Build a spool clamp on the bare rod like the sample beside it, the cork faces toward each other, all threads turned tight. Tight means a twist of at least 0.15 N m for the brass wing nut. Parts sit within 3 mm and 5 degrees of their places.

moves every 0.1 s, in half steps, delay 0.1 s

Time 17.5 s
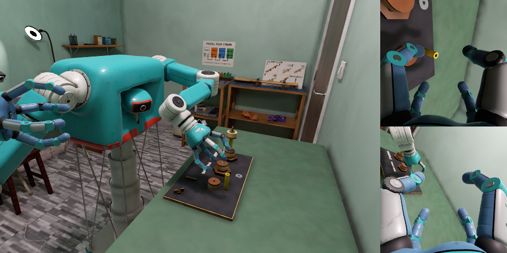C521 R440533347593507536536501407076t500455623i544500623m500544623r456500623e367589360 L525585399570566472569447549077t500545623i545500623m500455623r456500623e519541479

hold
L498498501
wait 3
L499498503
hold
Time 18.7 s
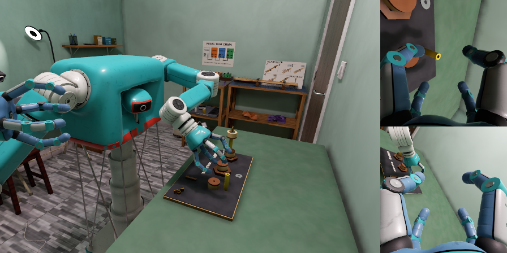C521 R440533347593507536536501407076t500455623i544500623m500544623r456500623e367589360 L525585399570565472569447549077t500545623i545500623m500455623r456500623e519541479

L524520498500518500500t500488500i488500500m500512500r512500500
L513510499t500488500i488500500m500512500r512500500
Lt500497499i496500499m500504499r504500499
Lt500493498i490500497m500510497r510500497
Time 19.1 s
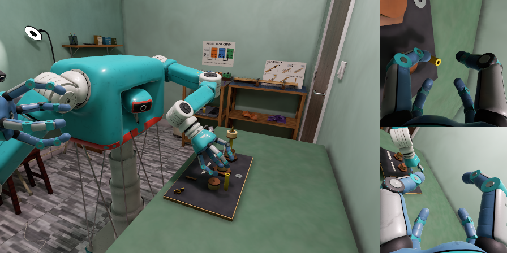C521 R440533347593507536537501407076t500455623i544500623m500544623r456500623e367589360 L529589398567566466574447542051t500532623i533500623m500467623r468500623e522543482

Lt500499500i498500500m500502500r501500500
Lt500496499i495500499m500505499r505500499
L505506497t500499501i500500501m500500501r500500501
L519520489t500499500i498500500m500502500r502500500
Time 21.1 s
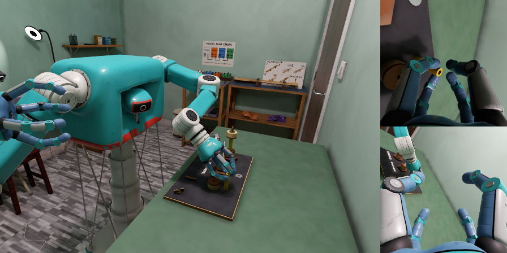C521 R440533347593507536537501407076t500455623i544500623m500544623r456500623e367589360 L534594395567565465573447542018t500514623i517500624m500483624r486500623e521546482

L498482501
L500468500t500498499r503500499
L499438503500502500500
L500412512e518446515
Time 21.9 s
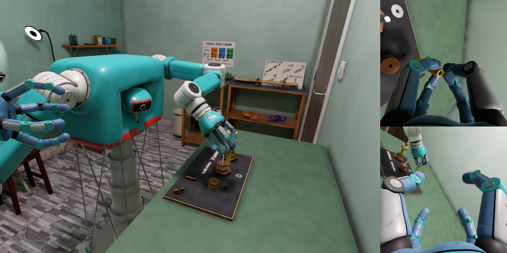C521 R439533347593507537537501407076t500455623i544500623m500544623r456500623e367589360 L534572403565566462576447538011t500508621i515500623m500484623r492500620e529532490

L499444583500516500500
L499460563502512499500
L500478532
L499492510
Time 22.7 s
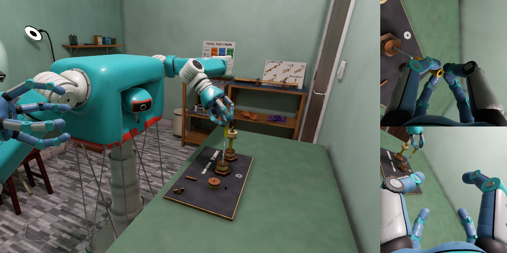C521 R440533347593507536537501407076t500455623i544500623m500544623r456500623e367589360 L534559421560565454580446528011t500508621i515500623m500484623r492500620e537525510

L498502501498500501500
L497508502
L497512502498500501500
L497512499
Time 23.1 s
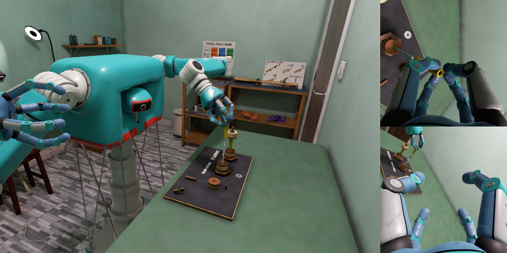C521 R440533347593507536537501407076t500455623i544500623m500544623r456500623e367589360 L534560422560565454580447529011t500508621i515500623m500484623r492500620e537527510

L497510499
L498508501
L498508501e502498503
L498508501
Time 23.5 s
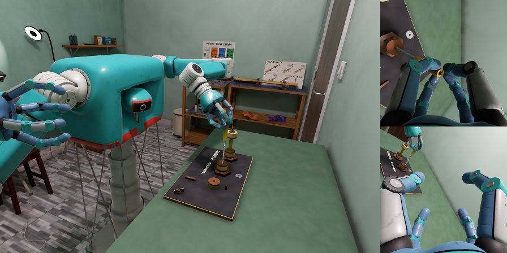C521 R440533347593507536537501407076t500455623i544500623m500544623r456500623e367589360 L534563421560565454580447529011t500508621i515500623m500484623r492500620e537528510

L500506500
hold
hold
hold
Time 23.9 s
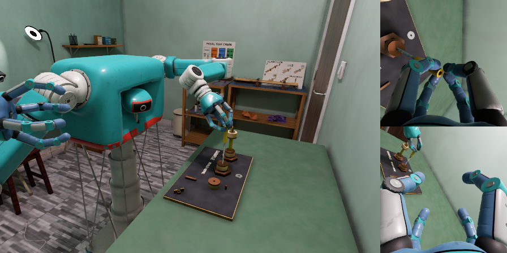C521 R440533347593507537537501407076t500455623i544500623m500544623r456500623e367589360 L534564422560565454580447529011t500508621i515500623m500484623r492500620e537528510

L498520501
L498542501
L498560501
L498564501
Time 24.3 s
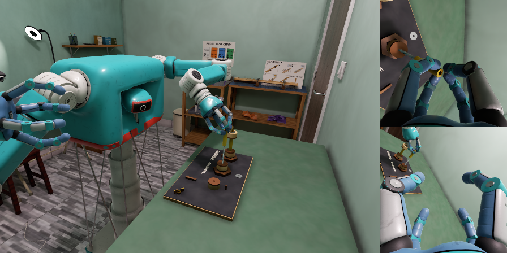C521 R440533347593507536537501407076t500455623i544500623m500544623r456500623e367589360 L534569422560565454580447529011t500508621i515500623m500484623r492500620e537531510

L498562501
L497552499e499528498
L498536501
L500522500
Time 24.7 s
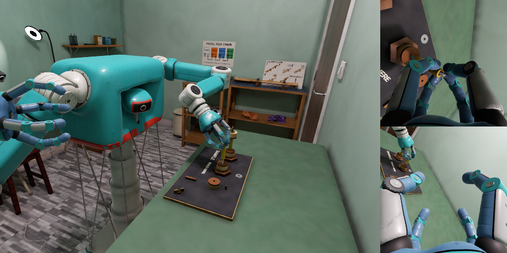C521 R440533347593507537537501407076t500455623i544500623m500544623r456500623e367589360 L534582421560565454580447529011t500508621i515500623m500484623r492500620e537539509

L500508500
hold
hold
hold
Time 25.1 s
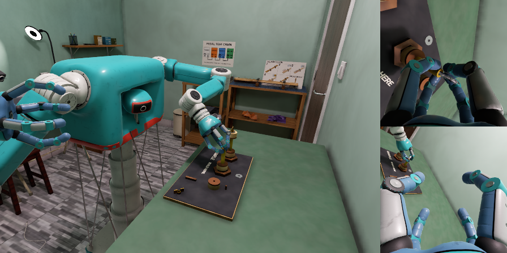C521 R440533347593507537537501407076t500455623i544500623m500544623r456500623e367589359 L534586421560565454580447529011t500508621i515500623m500484623r492500620e537541509

Lt500501500m500507497r500500499
L500496500t500511503i504500500m500496500r489500503
Lt500529505i525500502m500475502r468500505
L502496499t500544502i539500501m500462501r456500504
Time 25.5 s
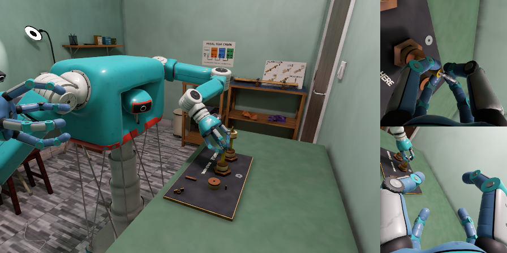C521 R440533347593507537537501407076t500455623i544500623m500544623r456500623e367589359 L534586421560565454580447529014t500511621i516500623m500483623r490500620e537541509

L502494499i536500500m500465500r461500501
Lt500522498
L500496500
L497494502
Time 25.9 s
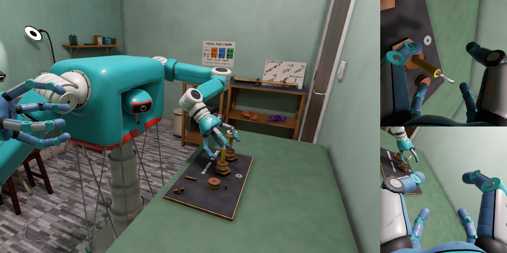C521 R440533347593507536537501407076t500455623i544500623m500544623r456500623e367589359 L534585421560565454580447529092t500553624i552500624m500448624r448500624e537540509

L482478513
L465462524499498503500
L457460522497490515500
L456470511497480531500
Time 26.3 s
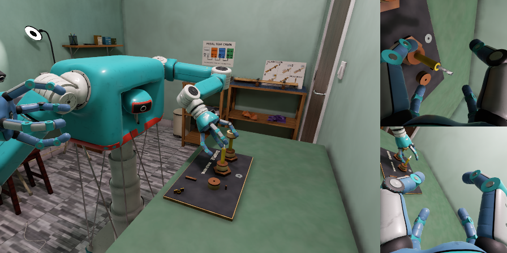C521 R440533347593507537537501407076t500455623i544500623m500544623r456500623e367589359 L531581424560566454580448529099t500556623i556500623m500444623r443500623e537539510

L467494491498472545500
L479516475498464554500e486524467
L487526468501458555500e482526460
L488526467505456553500e479532459
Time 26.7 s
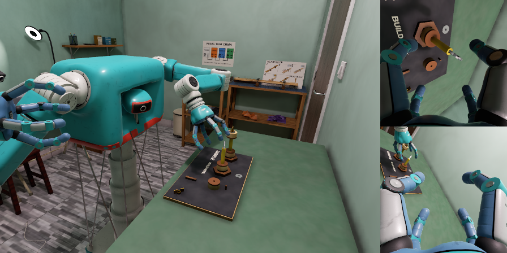C521 R440533347593507536536501407076t500455623i544500623m500544623r456500623e367589360 L523580423545581463585474546099t500556623i556500623m500444623r443500623e536541506

L488526467507456549500
L488524467510454547500
L488526467514452545500
L487526466515452542500
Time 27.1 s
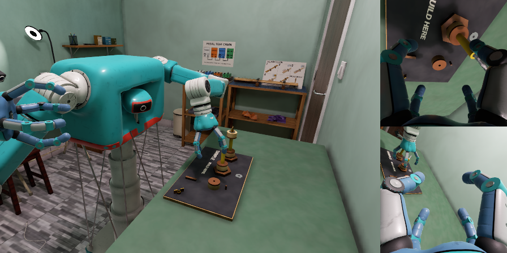C521 R440533347593507536536501407076t500455623i544500623m500544623r456500623e367589360 L520586416522595479569500572099t500556623i556500623m500444623r443500623e530547496

L488526467520450539500
L489526469522452536500
L491522473521460529500
L494514481516470521500
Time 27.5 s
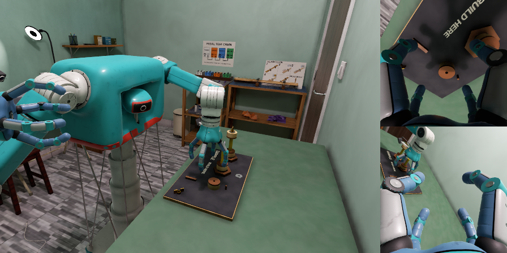C521 R440533347593507536536501407076t500455623i544500623m500544623r456500623e367589360 L517593410496600497538504593099t500556623i556500623m500444623r443500623e521549483

L497506490508484509500
hold
L500498500500500500500
hold
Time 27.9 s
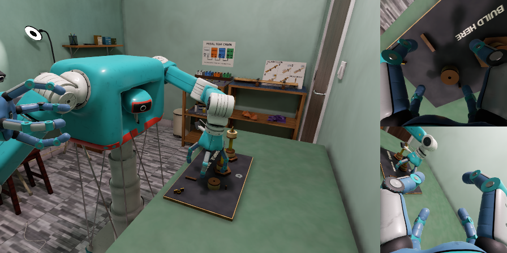C521 R440533347593507536536501407076t500455623i544500623m500544623r456500623e367589360 L516595407487599503524500597099t500556623i556500623m500444623r443500623e516548477

hold
hold
hold
L501516502
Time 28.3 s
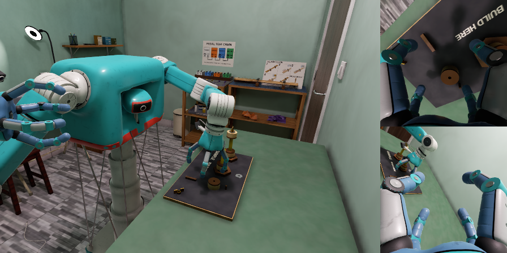C521 R440533347593507537537501407076t500455623i544500623m500544623r456500623e367589360 L516595407486599504524500597099t500556623i556500623m500444623r443500623e516548477

L501534502
L501540502
L500534500
L500526500
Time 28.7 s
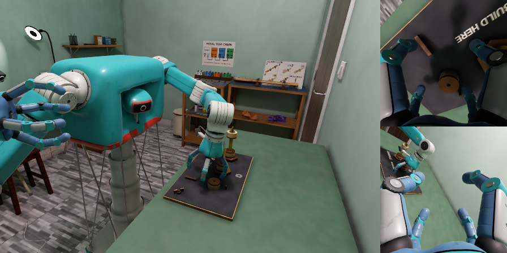C521 R440533347593507536537501407076t500455623i544500623m500544623r456500623e367589360 L517603407486599504524500597099t500556623i556500623m500444623r443500623e515552477

L498518501
L498508501
hold
hold
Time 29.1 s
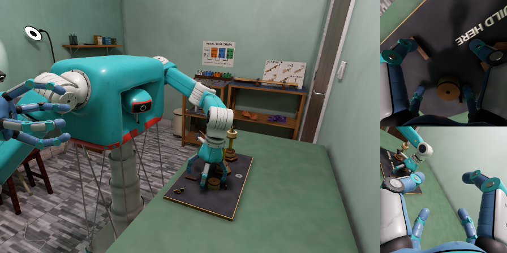C521 R440533347593507536537501407076t500455623i544500623m500544623r456500623e367589360 L517605407486599504524500597099t500556623i556500623m500444623r443500623e515553478

hold
hold
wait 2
Le505486502
Le508478502
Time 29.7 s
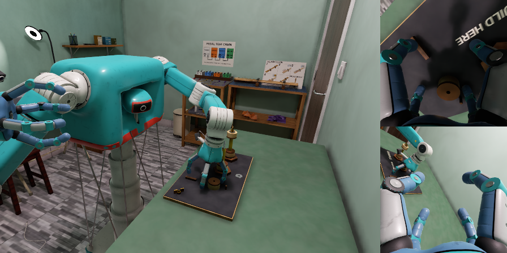C521 R440533347593507536537501407076t500455623i544500623m500544623r456500623e367589360 L516605407486599504524500597099t500556623i556500623m500444623r443500623e515553477

hold
hold
L494498497
L487498494
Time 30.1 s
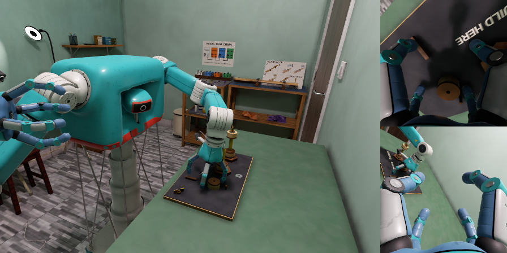C521 R440533347593507536537501407076t500455623i544500623m500544623r456500623e367589360 L517605407487599503524500597099t500556623i556500623m500444623r443500623e516550478

L482498489
L482498489
L487496494
hold
